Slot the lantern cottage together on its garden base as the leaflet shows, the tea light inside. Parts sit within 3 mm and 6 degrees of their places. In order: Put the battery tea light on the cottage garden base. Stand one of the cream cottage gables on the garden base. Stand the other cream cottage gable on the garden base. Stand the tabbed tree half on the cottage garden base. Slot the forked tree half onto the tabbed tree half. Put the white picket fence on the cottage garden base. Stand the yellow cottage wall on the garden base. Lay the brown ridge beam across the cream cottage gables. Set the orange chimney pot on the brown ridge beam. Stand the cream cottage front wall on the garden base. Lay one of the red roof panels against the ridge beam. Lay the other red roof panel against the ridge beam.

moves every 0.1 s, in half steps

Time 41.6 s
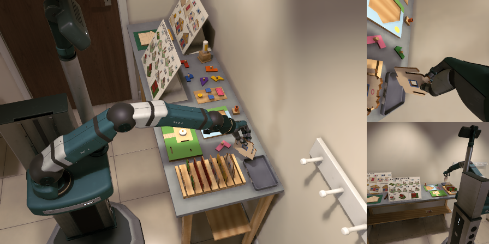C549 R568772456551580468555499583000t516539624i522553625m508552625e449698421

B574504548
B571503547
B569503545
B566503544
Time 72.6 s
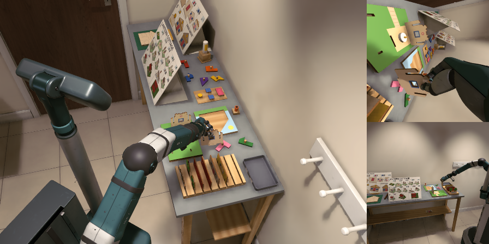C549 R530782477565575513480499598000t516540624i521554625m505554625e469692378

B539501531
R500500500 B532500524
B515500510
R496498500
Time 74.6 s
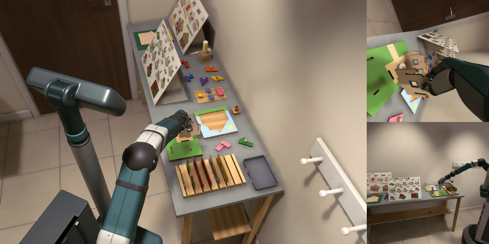C549 R507783488554582521469497595000t516540624i521554625m505554625e467693380

R474548510
R487536505
R494522502
R498512501
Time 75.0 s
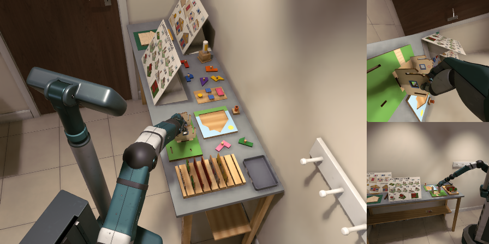C549 R502792491551583521468496595000t516540624i521554625m505554625e467698383

hold
R499500498
hold
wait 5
R501500497
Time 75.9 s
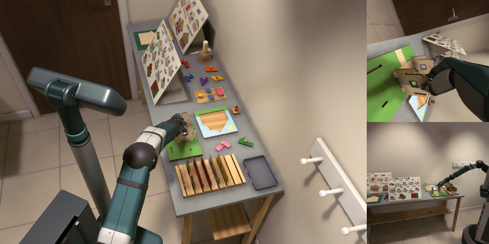C549 R502793490551583521468496595000t516540624i521554625m505554625e467698383

R501502497
R500504500
hold
R500502500
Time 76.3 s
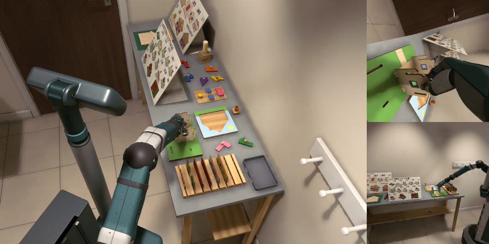C549 R502794490551583521468496595000t516540624i521554625m505554625e467698384

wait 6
R500502500
R500506500
R500508500
R499508498
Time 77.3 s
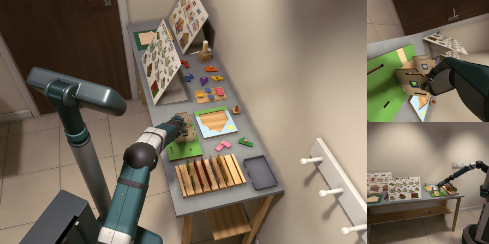C549 R502795490551583521468496595000t516540624i521554625m505554625e467699384

R499506498
hold
hold
R500500500
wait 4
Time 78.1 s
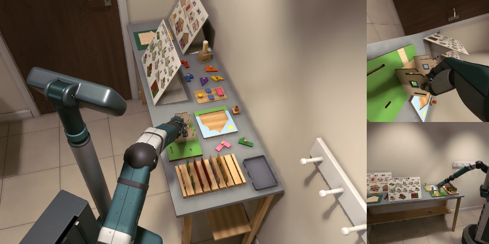C549 R502796490551583521468496595000t516540624i521554625m505554625e467699384

Rt503518493i499487494m500494497
Rt501500500i500499500m500499500
Rt500498500i500502500m500502500
Rt500496500i500504500m500504500
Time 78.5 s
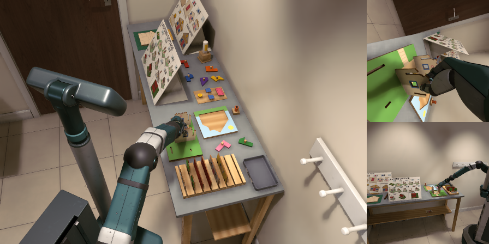C549 R502796490551583521468496595003t516537624i520556626m505555625e467699384

Rt500495500i500506500m500506500
Rt499495500i501506500
Rt499497500i501503500
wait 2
Ri500499500
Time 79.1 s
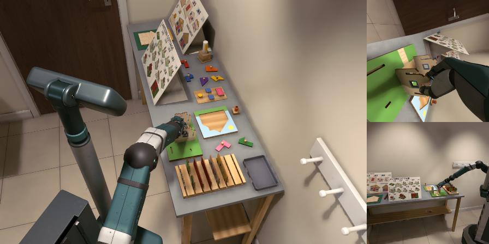C549 R502796490551583521468496595013t515533624i521561626m504561625e467699384

R500492500
R500476500
R500456500
R499438498
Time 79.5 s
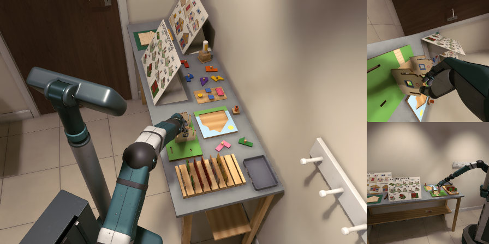C549 R502790490551583521468496595013t515533624i521561626m504561625e467697383

R504438492502506506500
R509454479505514513500
R514476469508522521500
R515488465508526523500
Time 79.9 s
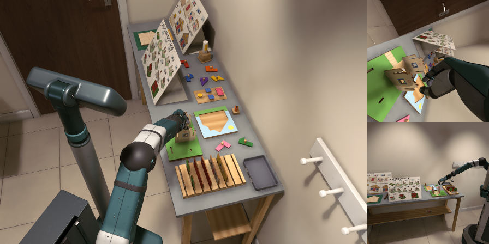C549 R504782486545587519479490597013t515533624i521561626m504561625e467690378

R517496464509526524500
R518498463509528524500
R518500461509528524500
R518498461509526524500
